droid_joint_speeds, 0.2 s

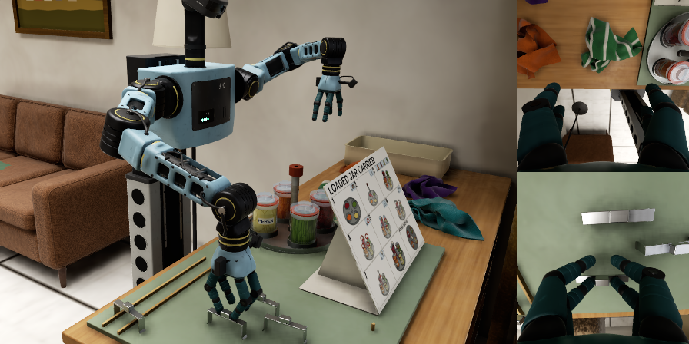R joints 83 61 -101 65 95 -73 5, 519 -475 61, 0 0 -100, 100 -4 0, 19, tips 19 -17 131, 19 18 131, -19 19 131, -19 -19 131. L joints 165 75 -144 122 113 -99 130, 363 324 310, 0 0 -100, 0 -100 0, 112, tips 19 66 131, 19 -66 131, -19 -66 131, -19 66 131. Torso joints 706. Base. Camera 973 -1160 611, -48 82 -31, 86 52 3

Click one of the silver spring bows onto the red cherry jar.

[0.00, -0.01, 0.00, -0.01, 0.00, 0.00, 0.00, 0.91, 0.000, 0.015, 0.000, 0.000, -0.014, 0.000, 0.000, -0.016, 0.000, 0.000, -0.022, 0.001, 0.00, -0.01, 0.00, 0.00, 0.00, 0.00, 0.00, 0.00, 0.000, 0.000, 0.000, 0.000, 0.000, 0.000, 0.000, 0.000, 0.000, 0.000, 0.000, 0.000, 0.000, 0.000, 0.000, 0.00]
